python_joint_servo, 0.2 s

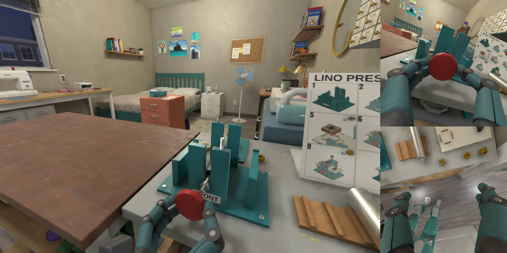R joints 73 61 -43 140 -103 102 -13, 367 -150 207, 33 6 -94, 20 -98 0, 126, tips 0 -75 146, 12 74 147, -12 74 147. L joints -30 -3 -28 117 -124 -41 -142, 318 217 54, 91 40 9, 35 -88 32, 48, tips 0 33 145, 12 -33 147, -12 -33 146. Torso joints 473. Base. Head 46 19. Camera 173 67 268, 66 68 -32, 72 -70 0
right.servo_j([1.272, 1.059, -0.749, 2.447, -1.801, 1.781, -0.224])
right.gripper.move(0.126)
right.move_thumb(0.000, -0.075, 0.146)
right.move_index(0.012, 0.074, 0.147)
right.move_middle(-0.012, 0.074, 0.147)
left.servo_j([-0.518, -0.047, -0.483, 2.045, -2.164, -0.712, -2.475])
left.gripper.move(0.048)
left.move_thumb(0.000, 0.033, 0.145)
left.move_index(0.012, -0.033, 0.147)
left.move_middle(-0.012, -0.033, 0.146)
torso.move(0.473)
base.move(0.000, 0.000, 0.000)
head.move(0.800, 0.326)

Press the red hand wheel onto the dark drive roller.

right.servo_j([1.276, 1.060, -0.745, 2.449, -1.797, 1.783, -0.222])
left.servo_j([-0.492, -0.042, -0.493, 2.041, -2.127, -0.732, -2.514])
left.gripper.move(0.033)
left.move_thumb(0.000, -0.005, 0.130)
left.move_index(0.012, -0.001, 0.136)
left.move_middle(-0.012, -0.001, 0.135)
head.move(0.798, 0.326)
